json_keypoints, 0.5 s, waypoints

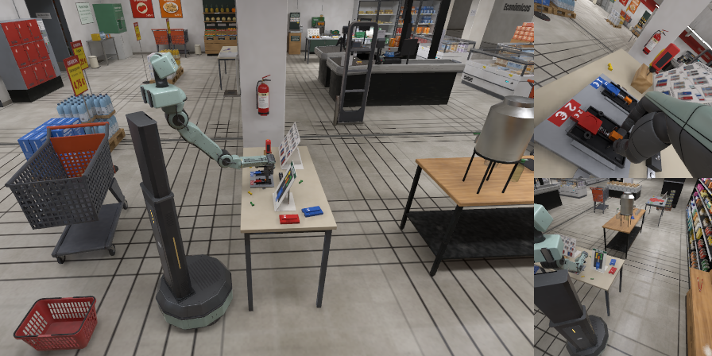R 707 -36 902, 1 -1 -100, 61 79 -1, 0, tips 20 42 149, 22 68 150, 8 54 76, -13 52 68. Base. Camera -540 -1603 2133, 53 67 -52, 78 -62 0
{"arm": {"points": [706.5, -34.7, 1021.9, 701.0, -44.0, 901.9, 713.3, -28.3, 901.8], "thumb": [20.4, 42.4, 148.7], "index": [21.6, 68.4, 150.1], "middle": [7.9, 54.4, 76.2], "ring": [-13.4, 52.2, 67.7]}, "base": [0.0, 0.0, 0.000]}

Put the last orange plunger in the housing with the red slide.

{"arm": {"points": [704.5, -34.5, 1019.1, 699.1, -43.8, 899.1, 711.3, -28.0, 899.0], "thumb": [22.5, 52.3, 146.0], "index": [23.1, 59.0, 147.0], "middle": [7.9, 53.5, 76.6], "ring": [-13.3, 52.3, 67.8]}}
